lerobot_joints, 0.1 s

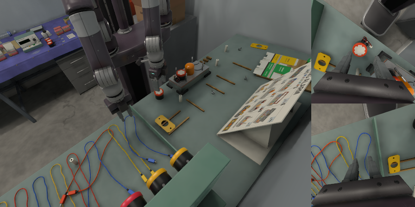R joints 22 18 36 102 1 25 -18, 377 -319 101, 0 1 -100, 8 100 1, 29. L joints -45 27 29 98 -1 26 69, 324 -75 87, 0 1 -100, -40 92 1, 64. Torso joints 766. Base. Camera 805 -417 618, -56 34 -75, 64 76 -13
{"right_j1.pos": 22.2, "right_j2.pos": 17.5, "right_j3.pos": 36.1, "right_j4.pos": 101.6, "right_j5.pos": 0.5, "right_j6.pos": 25.0, "right_j7.pos": -18.3, "right_grip.pos": 31, "left_j1.pos": -45.2, "left_j2.pos": 27.4, "left_j3.pos": 28.8, "left_j4.pos": 98.3, "left_j5.pos": -0.9, "left_j6.pos": 26.0, "left_j7.pos": 69.5, "left_grip.pos": 68, "t1.pos": 766.1, "forward.pos": 0.0, "left.pos": 0.0, "turn_left.pos": 0.0}

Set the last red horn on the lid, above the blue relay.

{"right_j1.pos": 22.2, "right_j2.pos": 17.6, "right_j3.pos": 36.1, "right_j4.pos": 101.4, "right_j5.pos": -0.5, "right_j6.pos": 24.8, "right_j7.pos": -16.0, "right_grip.pos": 31, "left_j1.pos": -47.2, "left_j2.pos": 29.8, "left_j3.pos": 28.7, "left_j4.pos": 96.1, "left_j5.pos": 0.1, "left_j6.pos": 25.4, "left_j7.pos": 67.6, "left_grip.pos": 68, "t1.pos": 766.1, "forward.pos": -0.1, "left.pos": -0.1, "turn_left.pos": 0.0}
